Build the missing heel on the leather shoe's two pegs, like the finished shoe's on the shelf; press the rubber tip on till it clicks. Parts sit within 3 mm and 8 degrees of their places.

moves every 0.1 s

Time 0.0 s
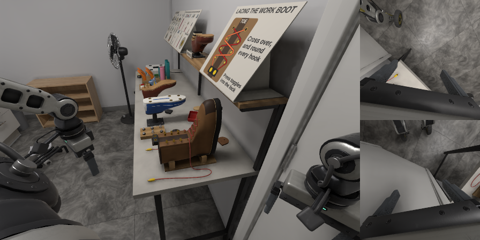C533 R565599292500600500423500563110e577491245 L423606343500600500423500563110e398506293 E540533

hold
B500500502
B499500508
B499500515
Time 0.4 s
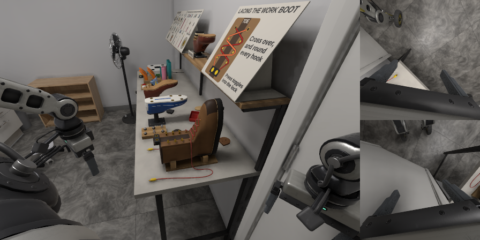C533 R565599292500600500423500563110e577491244 L423606343500600500423500563110e399506293 E540533

B498500523
B497500531
L499500499 B496500538
R499500500 B496500545
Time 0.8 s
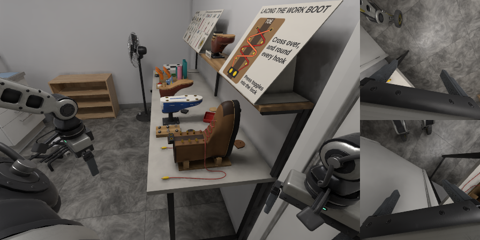C533 R565599292500600500423500563110e578491243 L423606343500600500423500563110e400506294 E540533

B495500552
B495500558
L499500500 B494499563
B494499568
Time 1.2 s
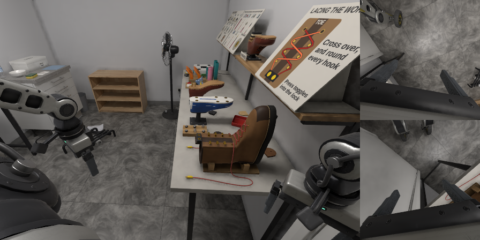C533 R565599292500600500423500563110e578491243 L423606342500600500423500563110e401505295 E540533

R500500500 B493499572
B493500576
B493500579
B493500581
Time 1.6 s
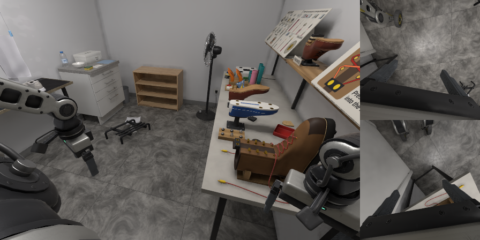C533 R565599292500600500423500563110e577491245 L423606343500600500423500563110e398505292 E540533

B492499583
B492499584
R499499500 L499500499 B492499585
B493500584
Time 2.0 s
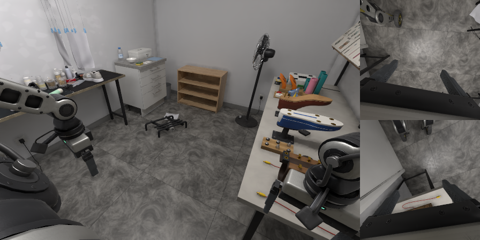C533 R565599292500600500423500563110e578491242 L422606342500600500423500563110e401505296 E540533

B493500582
B493499580
B493499578
B493499575
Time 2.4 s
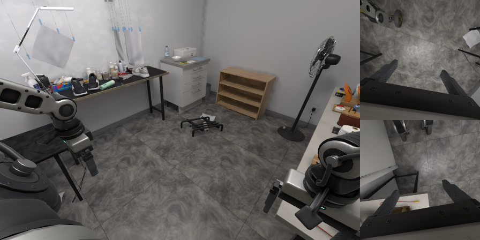C533 R565599292500600500423500563110e578491243 L422606342500600500423500563110e401505295 E540533

B493500570
B494500565
L501500500 B495500560
R501500500 B495500555
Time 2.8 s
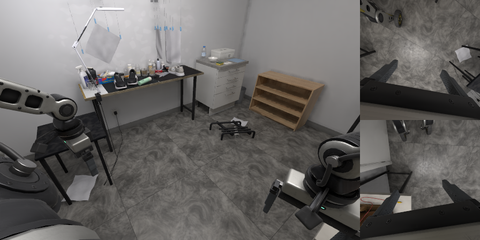C533 R565599292500600500423500563110e578491243 L423606342500600500423500563110e400505294 E540533

B495500549
L500500500 B496500542
B497500534
R501501499 L501500501 B498500527
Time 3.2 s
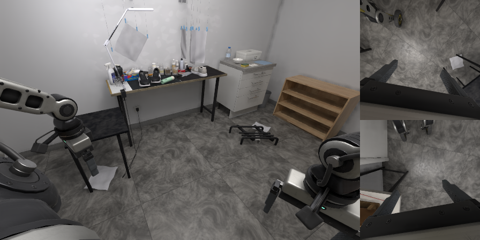C533 R565599292500600500423500563110e577491245 L423606343500600500423500563110e399505292 E540533

B498500520
B499500512
L501500500
R501500500 B504500502
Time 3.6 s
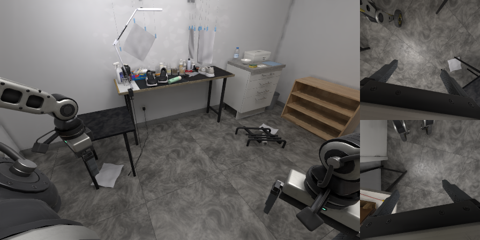C533 R565599292500600500423500563110e577491245 L423606343500600500423500563110e398506293 E540533

B511500502
B520500504
B528500506
B535500508
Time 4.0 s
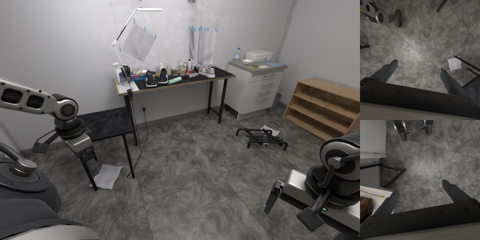C533 R565599292500600500423500563110e576491243 L423606343500600500423500563110e398506292 E540533

B542500510
B548500511
B554501512
B559501513
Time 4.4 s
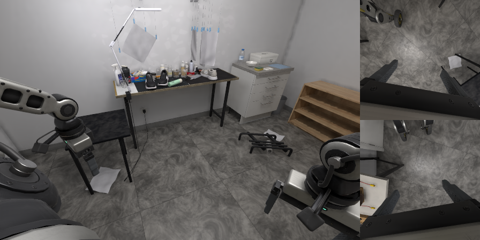C533 R565599292500600500423500563110e576491242 L423606343500600500423500563110e397506291 E540533

B563501514
B566501514
B569501515
B571501516
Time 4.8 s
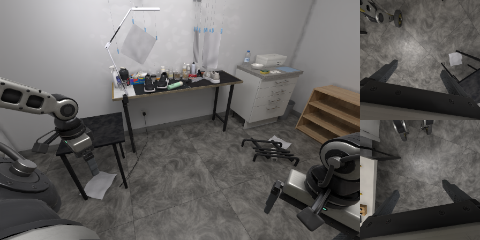C533 R565599292500600500423500563110e575491241 L423606343500600500423500563110e396506290 E540533

B572501516
B572501516
B571501515
B569501515
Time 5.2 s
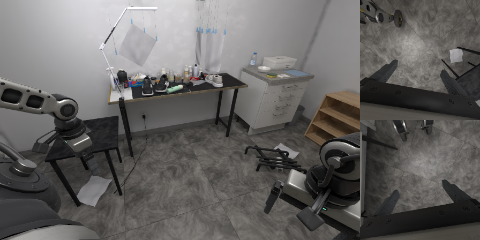C533 R565599292500600500423500563110e575491241 L423606343500600500423500563110e396506290 E540533

B567501515
B563501514
B559500513
B554500512
